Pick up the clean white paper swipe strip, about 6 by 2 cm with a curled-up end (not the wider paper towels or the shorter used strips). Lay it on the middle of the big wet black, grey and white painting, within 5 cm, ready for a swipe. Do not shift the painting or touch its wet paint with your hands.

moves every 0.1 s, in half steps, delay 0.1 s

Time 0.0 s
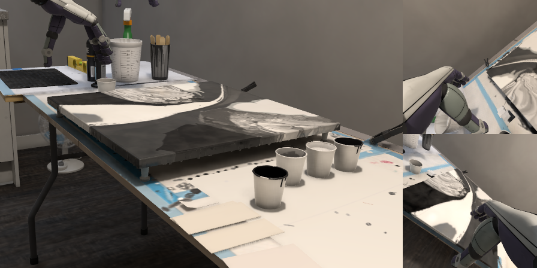C517 R437539500500600500584500554093t515490622i521603619m504605623r487605619l472601598e385435435 L455515605500600500416500446093t515510622i521397619m504395623r487394619l472398598e370493639

hold
Rm500499500
Ri498500500m500485501r500493502l500498501
Ri496500500m500461494r500464501l501481507
Ri495500500m501443477r501442485l504457503
Rm502451466r503441464l509441481
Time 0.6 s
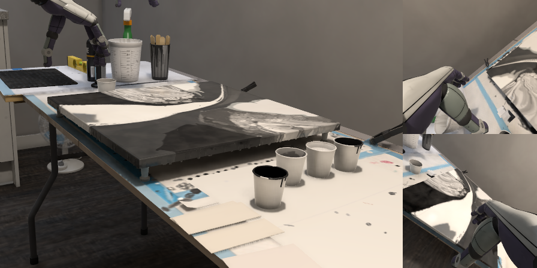C517 R437539500500600500584500554079t515490622i517603619m504564616r487568620l473580605e385435435 L455515605500600500416500446093t515510622i521397619m504395623r487394619l472398598e370493639

Rm502472471r504464462l509454467
Rm501490485r503486473l506477471
Rm501497494r501496489l503494489
Rm500499498r500499495l502498495
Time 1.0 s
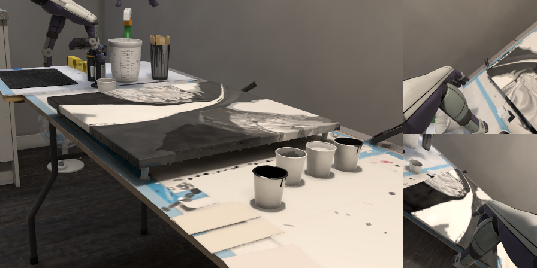C517 R437539500500600500584500554065t515490622i516603619m506537588r491532581l481534574e385435435 L455515605500600500416500446093t515510622i521397619m504395623r487394619l472398598e370493639

R505504488502500498500t500504500i500497501l501499497
R516510469505502492500t500508500i499494502
R528516450507504488500t500510500i499491502
R533520434507504486500t500510500i500490502 L498498498
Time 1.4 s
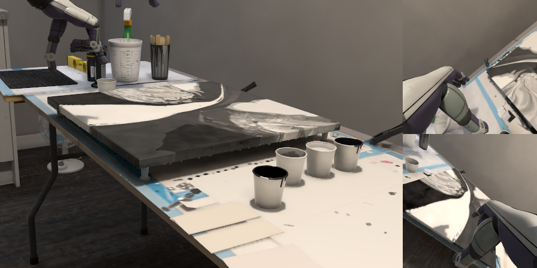C517 R440540495504600503584496554057t515496622i515599620m506536587r491532579l481532571e383437433 L455515606500600500416500446093t515510622i521397619m504395623r487394619l472398598e370493639

R538524423509504483500t500510500i500491502
R542528419509504481500t500511500i500495501
R544530417509506483500t500510500i500495501
R546530417509506487500t500507500i500493501
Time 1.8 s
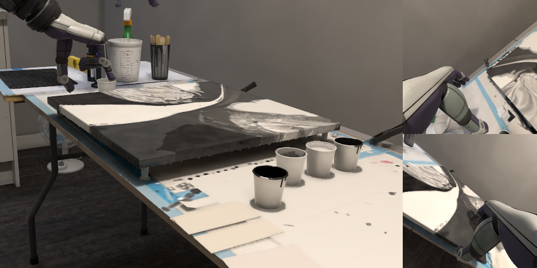C517 R449546478517598509584481550039t515509622i515589622m506536587r491532579l481532571e372450424 L455515605500600500416500446093t515510622i521397619m504395623r487394619l472398598e370493639

R550528417507506490500t500506500i500490501
R554528420505508492500t500504500i500489500
R558526422502510496500t500504500i500491500
R560524424500510500500t500505500i500493500
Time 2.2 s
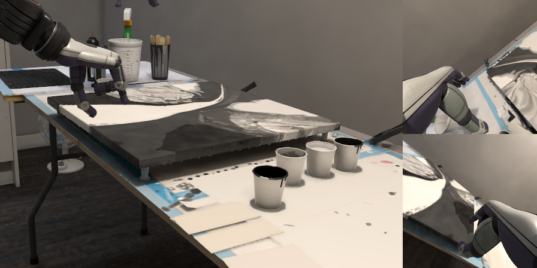C517 R461552461524596513585472544025t515516622i515577623m506536587r491532579l481532571e368464420 L455515605500600500416500446093t515510622i521397619m504395623r487394619l472398598e370493639

R563522428498510506500t500506500
R569520431495512512500t500497500i500496500
R569518437491512517500t501508498i501487498m500499498r500499497l501500498e588484528
R568516445490510521500t500504500i499500500m500500499r500500499l501500500e590490535
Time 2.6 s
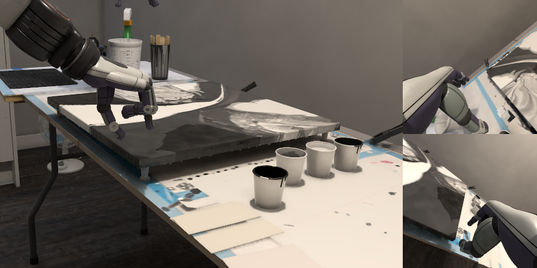C517 R476558444518598510590479538019t515519622i516570623m506536587r491532579l481532571e381466423 L455515605500600500416500446093t515510622i521397619m504395623r487394619l472398598e370493639

R566514453490510521500m500501500e582502536
R561512460490512523500m500501501e572514535
R555510466490512523500i500502500
R542508471491510519500
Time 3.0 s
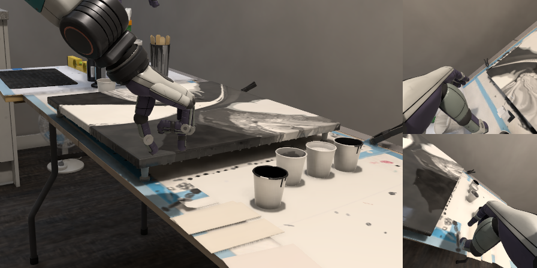C517 R490561433499600501595501531015t515524622i515571623m506537587r491532578l482532570e402468432 L455515605500600500416500446093t515510622i521397619m504395623r487394619l472398598e370493639

R532506480493506514500
R517500489495504508500
R504498496
hold
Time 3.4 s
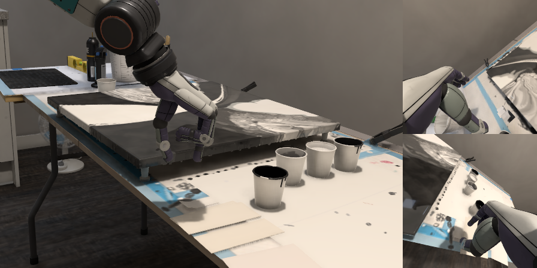C517 R494562430491600498596509527015t515524622i515571623m506537587r491532578l482532570e406474434 L455515605500600500416500446093t515510622i521397619m504395623r487394619l472398598e370493639

R500498502
hold
R498504500
R498524498
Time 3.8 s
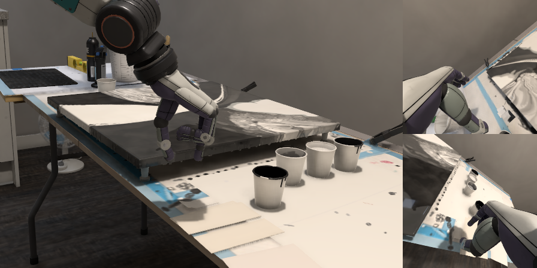C517 R495562430492600498596509527015t515524622i515571623m506537587r491532578l482532570e406473434 L455515606500600500416500446093t515510622i521397619m504395623r487394619l472398598e370493639

R500544500
R502556502
R502556500
R502546500
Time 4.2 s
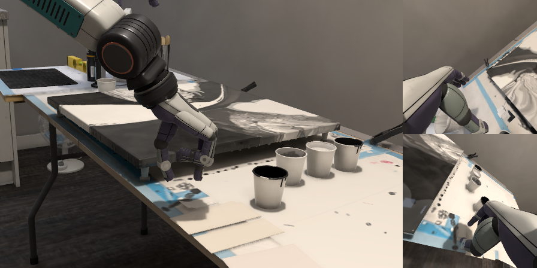C517 R495572431491600498596509527015t515524622i515571623m506537587r491532578l482532570e408480436 L455515605500600500416500446093t515510622i521397619m504395623r487394619l472398598e370493639

R502532500
R500522500
R500516500
R498516500
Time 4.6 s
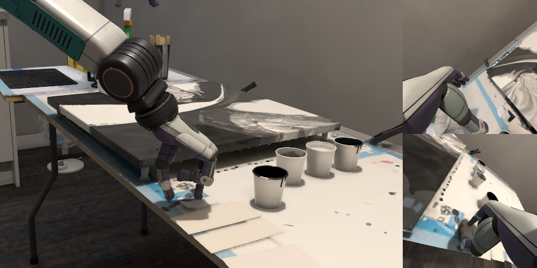C517 R495579431492600498596509527015t515524622i515571623m506537587r491532578l482532570e409487437 L455515605500600500416500446093t515510622i521397619m504395623r487394619l472398598e370493639

R500514500
hold
hold
R496506500
R486504493i500503500
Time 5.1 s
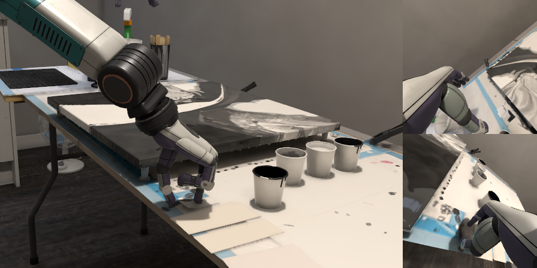C517 R496581431492600498596508527014t515524622i515569623m506537587r491532578l482532570e410489438 L455515605500600500416500446093t515510622i521397619m504395623r487394619l472398598e370493639

R479502488
R471502482
R466502477
R464502477i500498500
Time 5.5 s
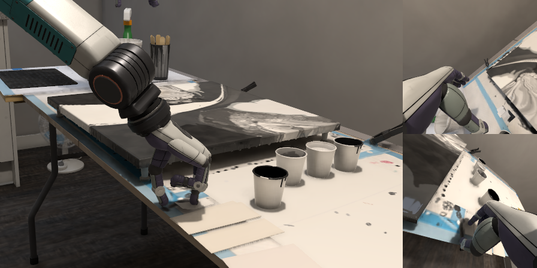C517 R491580428492600498596508527016t515524622i515574623m506537587r491532578l482532570e408484436 L455515605500600500416500446093t515510622i521397619m504395623r487394619l472398598e370493639

R465502479i499497500
R469502482
R475502486500498500500i500497500
R484500493501498490500
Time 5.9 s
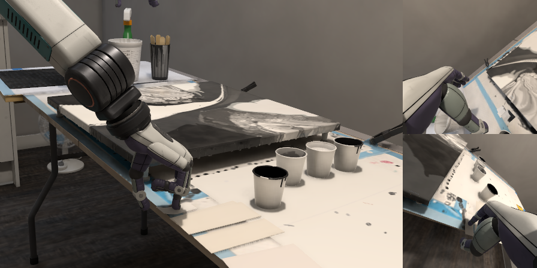C517 R485581424492600498596508527016t515524622i514573623m506537587r491532578l482532570e407480435 L455515605500600500416500446093t515510622i521397619m504395623r487394619l472398598e370493639

R492498497501498482500i500497500
R494496496502498478500
R496498498500498476500i500501500
R496500498500498476500
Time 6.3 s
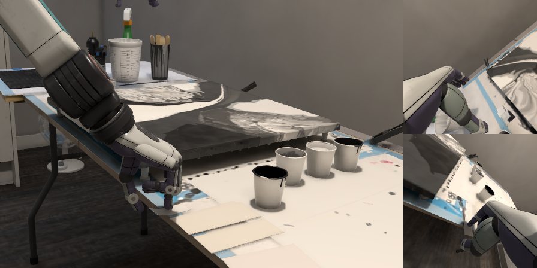C517 R484580423504600499596497529014t515524622i515569623m506537587r491532578l482532570e405477434 L455515605500600500416500446093t515510622i521397619m504395623r487394619l472398598e370493639

R496502498500498474500
R498502498500496468500
R498502496501496464500
R498504496501498464500
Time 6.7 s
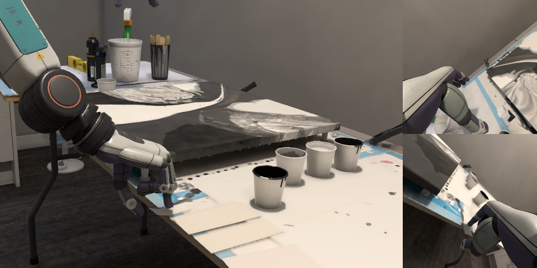C517 R484581422525597499592477531015t515524622i515571623m506537587r491532578l482532570e404478433 L455515605500600500416500446093t515510622i521397619m504395623r487394619l472398598e370493639

R498504496500498466500
R500504496500498466500
R498504498503498464500 L498498500
R498506498501496464500
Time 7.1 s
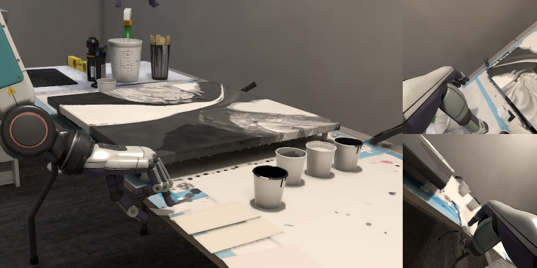C517 R485581422549587501582453532015t515524622i515571623m506537587r491532578l482532570e405484434 L455515606500600500416500446093t515510622i521397619m504395623r487394619l472398598e370493639

R500506498500496466500 L502500500
R500506498502498466500 L500498498
R500506498500498466500
R500506498500496466500
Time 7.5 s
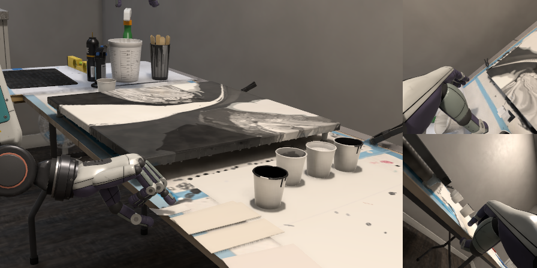C517 R485582421571571503566433533015t515524622i515571623m506537587r491532578l482532570e405497437 L455515605500600500416500446093t515510622i521397619m504395623r487394619l472398598e370493639

R500504500502496472500
R500502502501500486500
hold
hold
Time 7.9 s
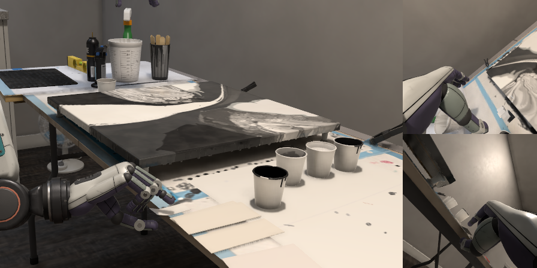C517 R486583421583556505551421534015t515524622i515571623m506537587r491532578l482532570e403510441 L455515605500600500416500446093t515510622i521397619m504395623r487394619l472398598e370493639

hold
Rt505513500i504491499
Rt506519499i505485498
Ri504485497
